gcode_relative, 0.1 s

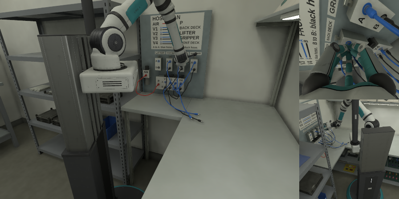R 489 572 326, 22 93 -29, -59 -11 -80, 8, tips 0 -13 147, 13 -4 147, 7 9 147, -8 9 147, -12 -4 147. Base. Camera 224 -713 530, 1 93 -37, 100 -2 -2

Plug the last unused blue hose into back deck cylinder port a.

G91 G1 X1.4 Y1.9 Z1.4 A0.0 B0.0 C0.0 S11.2
M100 (thumb) 0.0 -3.0 0.0
M100 (index) 4.0 -1.0 -1.0
M100 (middle) 3.1 4.1 -0.3
M100 (ring) -2.9 4.0 -0.1
M100 (little) -3.0 -1.0 0.0
